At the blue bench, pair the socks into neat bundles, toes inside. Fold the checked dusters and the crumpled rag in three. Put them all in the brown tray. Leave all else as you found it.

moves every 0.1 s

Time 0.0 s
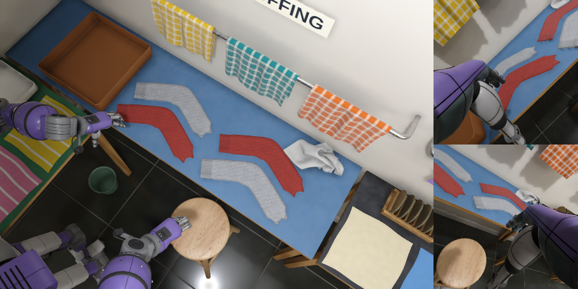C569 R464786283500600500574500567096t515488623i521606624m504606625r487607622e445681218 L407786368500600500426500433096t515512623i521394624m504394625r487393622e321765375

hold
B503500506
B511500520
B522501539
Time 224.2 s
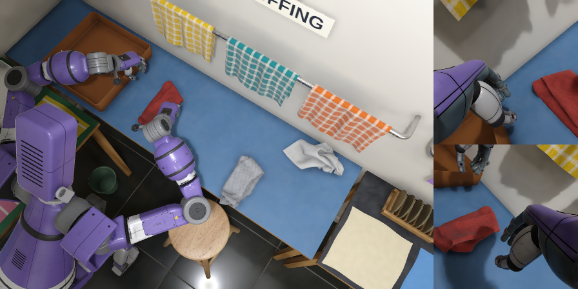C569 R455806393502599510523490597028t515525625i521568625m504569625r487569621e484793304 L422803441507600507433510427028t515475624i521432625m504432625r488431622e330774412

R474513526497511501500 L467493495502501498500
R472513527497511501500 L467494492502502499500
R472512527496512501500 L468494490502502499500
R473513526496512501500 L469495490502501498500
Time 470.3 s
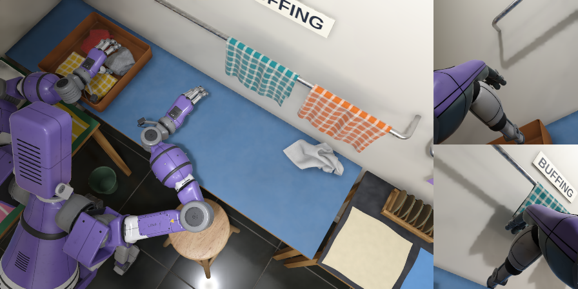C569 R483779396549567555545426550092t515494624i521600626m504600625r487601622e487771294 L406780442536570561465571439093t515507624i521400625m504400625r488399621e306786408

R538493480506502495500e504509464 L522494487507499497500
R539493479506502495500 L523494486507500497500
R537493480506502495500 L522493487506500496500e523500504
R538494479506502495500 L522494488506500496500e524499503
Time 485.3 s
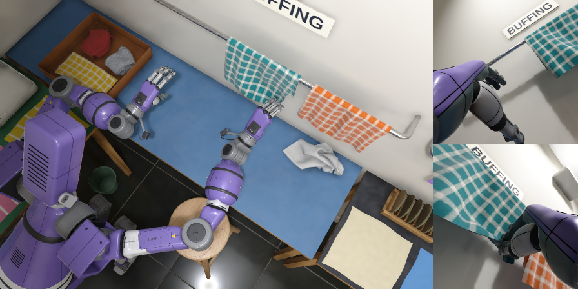C569 R551762387569517571512401512000t516544625i522552626m504547626r488547621e487780281 L460771408558544569472590466093t515507624i521400625m504400625r488399621e363787410

R488500523500497500500e498497518 B500500483
R487500523500497500500e498496518 B500500482
R487500524500496500500 B500500482
R487500524500496500500 B500500482
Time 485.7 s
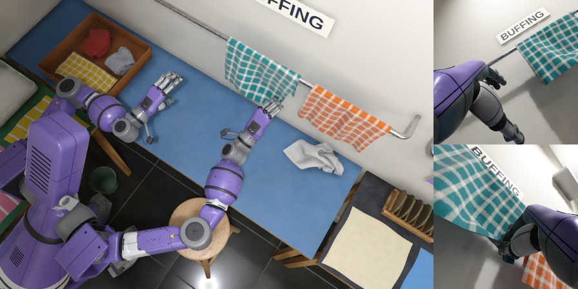C569 R551762387569517570512401512000t516544625i522552626m504547626r488547621e486779281 L466771403561544565470590468093t515507624i521400625m504400625r488399621e370787410

R486500525500496500500 B500500481
R486500524500496500500 B500500481
R487500524500496500500 B500500481
R487500524500497500500e496497518 B500500482
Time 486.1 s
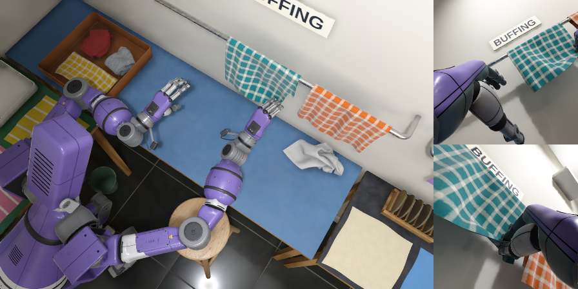C569 R551762387569517570512401512000t516544625i522552626m504547626r488547621e485780282 L472771396565544562468590470093t515507624i521400625m504400625r488399621e376787409

R487500524500497500500 B500500482
R487499523500496500500 B500500483
R488501522 B500500483
R489500521500497500500 B500500484
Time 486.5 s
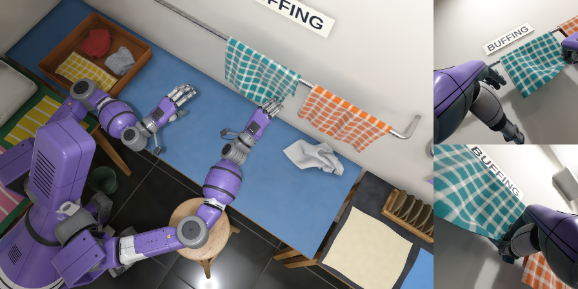C569 R550762387569517570512402512000t516544625i522552626m504547626r488547621e483780282 L478771390568544559467590471093t515507624i521400625m504400625r488399621e382787407

R489500520500497500500 B500500485
R490500518500497500500 B500500486
R491500517500497500500e496498512 B500500487
R492500515e497497513 B500500488
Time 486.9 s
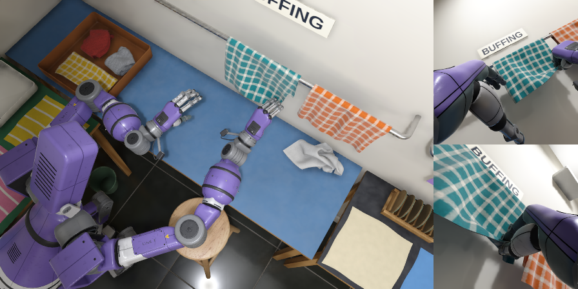C569 R551762387569517570512402512000t516544625i522552626m504547626r488547621e482780283 L481771386570544556466590472093t515507624i521400625m504400625r488399621e388787406

R493499513500498500500 B500500490
R493500513500498500500 B500500491
R495500510 B500500492
R496500508500499500500 B500500494
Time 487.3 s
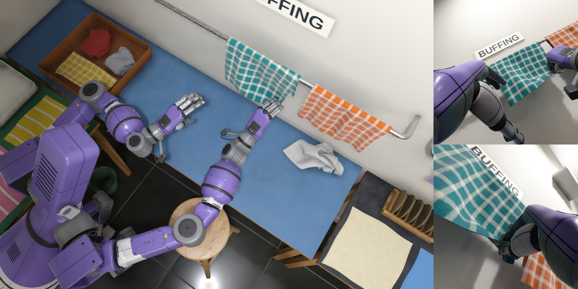C569 R551762387569517570512401512000t516544625i522552626m504547626r488547621e481780284 L484771382572544554465590474093t515507624i521400625m504400625r488399621e391787405

R497500506 B500500495
R498500504
hold
hold
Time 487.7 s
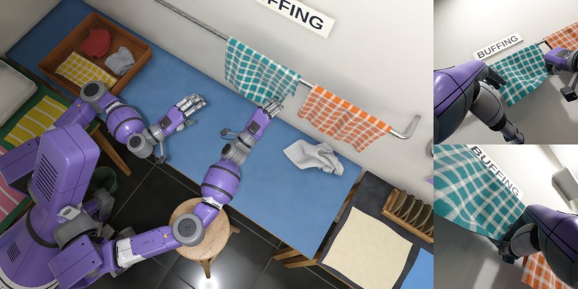C569 R551762387569517570512401512000t516544625i522552626m504547626r488547621e480780284 L485771382572544554465590474093t515507624i521400625m504400625r488399621e392787405

hold
hold
hold
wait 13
L502499511501500499500
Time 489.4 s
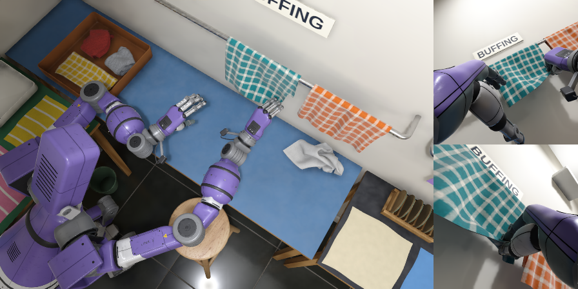C569 R551762387569517570512401512000t516544625i522552626m504547626r488547621e480780284 L485771382572544554465590474093t515507624i521400625m504400625r488399621e392787405

L505498523502501498500
L506498530502501497500
L506498529502501497500
L506498528502501497500e487501507
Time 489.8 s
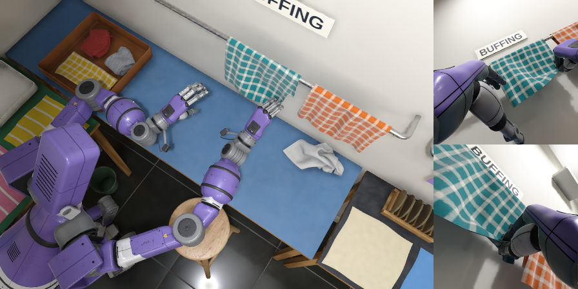C569 R551762387569517570512401512000t516544625i522552626m504547626r488547621e480780284 L487770392574540554467592476093t515507624i521400625m504400625r488399621e386789408

L505498527502501497500e487499507
L503499518
hold
hold
hold
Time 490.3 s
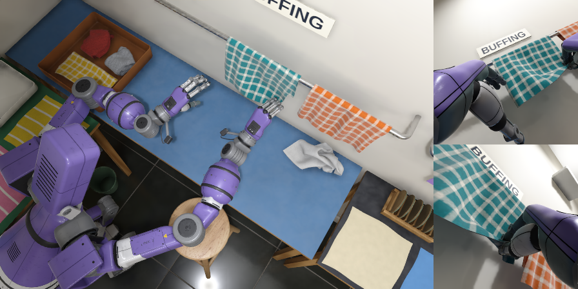C569 R551762387569517570512401512000t516544625i522552626m504547626r488547621e480780284 L489769399575537554470593478093t515507624i521400625m504400625r488399621e383789410

hold
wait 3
L501500499501500498500
L502499498503500496500
L504499498505499494500
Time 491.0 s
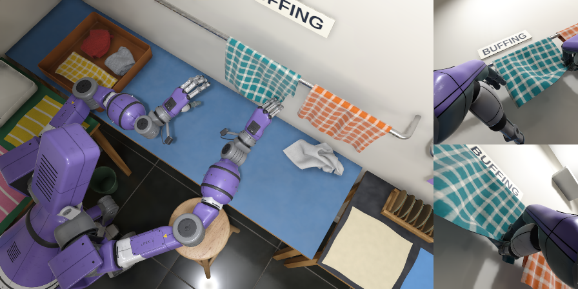C569 R551762387569517570512401512000t516544625i522552626m504547626r488547621e480780284 L489769399576534555472594480093t515507624i521400625m504400625r488399621e384790410

L505499499506498493500
L507499500506498492500
L507498501506499491500
L508498501507499491500
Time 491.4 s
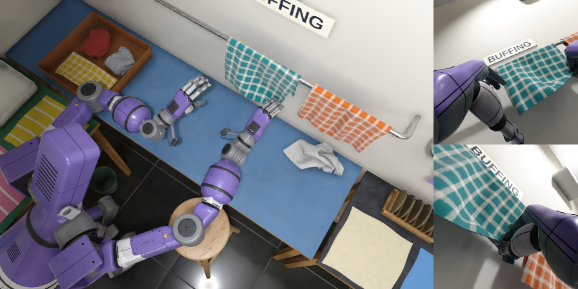C569 R551762387569517570512401512000t516544625i522552626m504547626r488547621e480780284 L491768399578523558482597486093t515507624i521400625m504400625r488399621e386793408

L508498503507498491500
L509498504507499491500e509503494
L510498505507499492500
L510498505507499492500
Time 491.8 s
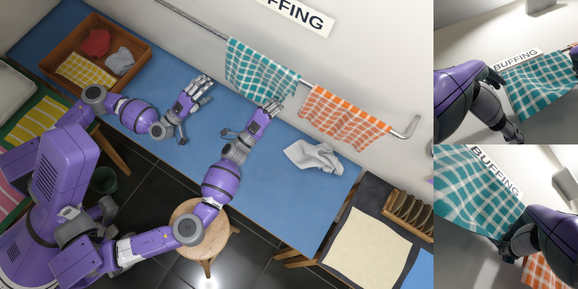C569 R551762387569517570512401512000t516544625i522552626m504547626r488547621e480780284 L495766400579507561494600496093t515507624i521400625m504400625r488399621e390795406

L510498505506498492500
L510498507506498491500
L510497507506499491500
L512497509507500491500
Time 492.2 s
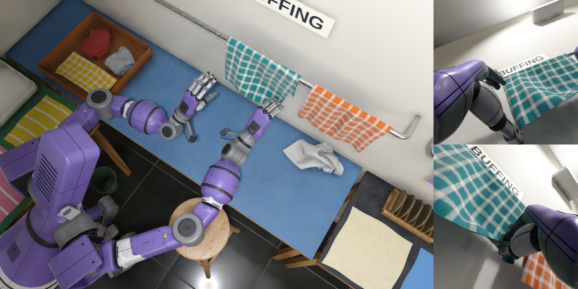C569 R551762387569517570512401512000t516544625i522552626m504547626r488547621e480780284 L500764403577490563508599506093t515507624i521400625m504400625r488399621e394797402

L514497511507500492500
L516497513507500492500
L517497515507500492500
L518496515506500493500
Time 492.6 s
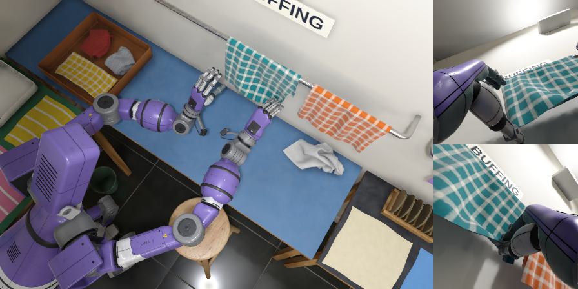C569 R551762387569517570512401512000t516544625i522552626m504547626r488547621e480780284 L505763407575476562518597515093t515507624i521400625m504400625r488399621e401798397

L517495514505500494500
L513493511503500496500
L508492508502500498500
L504491504
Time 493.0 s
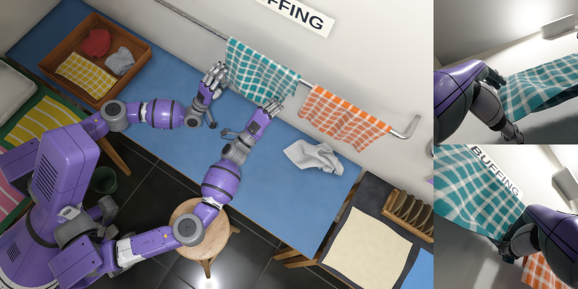C569 R551762387569517570512401512000t516544625i522552626m504547626r488547621e480780284 L511760413573466559526594522093t515507624i521400625m504400625r488399621e408796390

L502491502
L501493501
hold
hold
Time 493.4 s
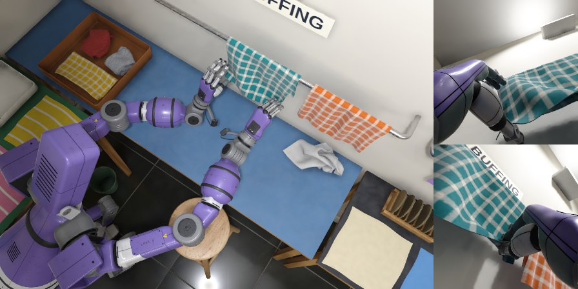C569 R551762387569517570512401512000t516544625i522552626m504547626r488547621e480780284 L512757413573466559526594522093t515507624i521400625m504400625r488399621e409794389

hold
L499501500t500497500i500502500m500502500r500503500
Lt500495500i500505500m500505500r500506500
L499502500t500495500m500505500
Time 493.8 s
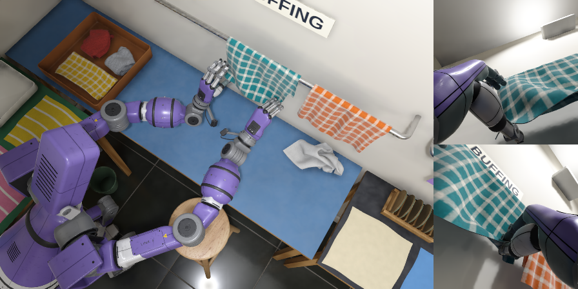C569 R551762387569517570512401512000t516544625i522552626m504547626r488547621e480780284 L512757413573466559526594522090t515505624i521401626m504401625r488401621e408795389

Lt500495500i500504500m500505500r500506500
Lt500495500i500504500m500505500r500506500
L500501499t500495500i500505500m500505500r500506500
Lt500495500i500504500m500505500r500506500
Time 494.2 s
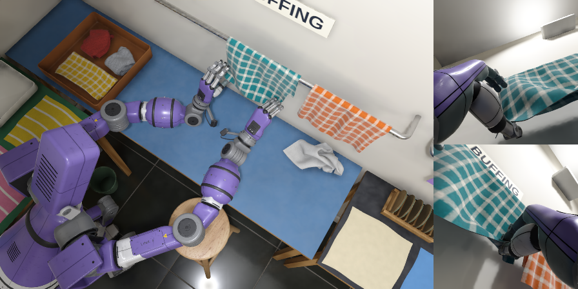C569 R551762387569517570512401512000t516544625i522552626m504547626r488547621e480780284 L512757413573466560526594522075t515498624i521408626m504408625r488410621e408795389

L500502499t500495500i500504500m500505500r500506500
Lt500495500i500505500m500505500r500505500
L499501500t500495500m500505500r500505500
L499501500t500496500i500505500m500505500r500505500
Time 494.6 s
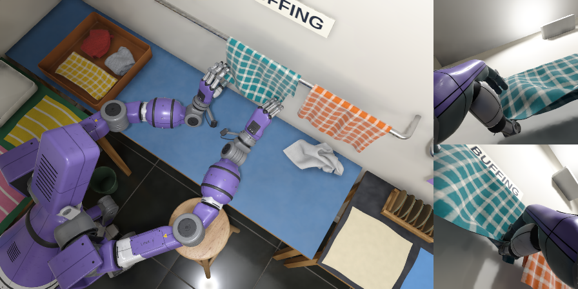C569 R551762387569517570512401512000t516544625i522552626m504547626r488547621e480780284 L512758413573466560526594522064t515492624i521413625m504414625r488416621e408795390

Lt500496500i500505500m500505500r500505500
L500502499t500496500i500505500m500505500r499505500
Lt500496500i500505500m500505500r499505500
Lt500496500i500505500m500505500r500505500
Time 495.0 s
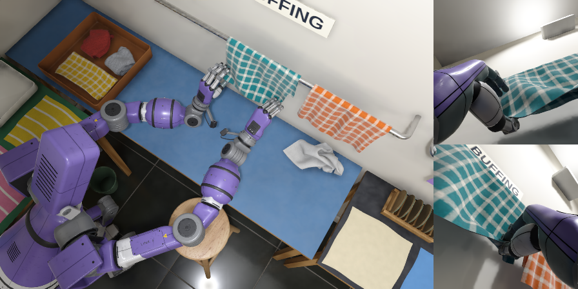C569 R551762387569517570512401512000t516544625i522552626m504547626r488547621e480780284 L511759413573466560526594522053t515488624i521419625m504421625r487423621e408796390

L499501499t500496500i500505500m500505500r500505500
Lt500496500i500505500m500505500r500505500
L499502500t500496500i500505500m500505500r500504500
Lt500496500i500505500m500505500r500504500
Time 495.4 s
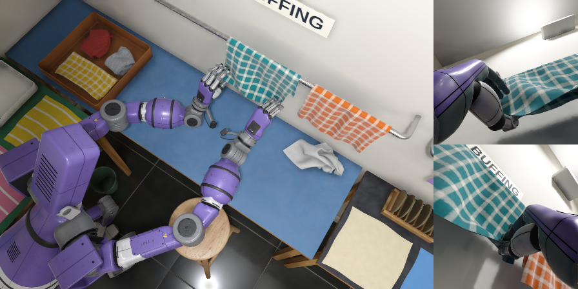C569 R551762387569517570512401512000t516544625i522552626m504547626r488547621e480780284 L511759412573466560526594522042t515483624i521426626m504427625r487429621e408796390

L500502500t500496500i500505500m500505500r500504500
Lt500495500i500505500m500505500r500504500
L500501499t500495500i500505500m500505500r500504500
L499501499t500495500i500506500m500505500r500504500e501497501
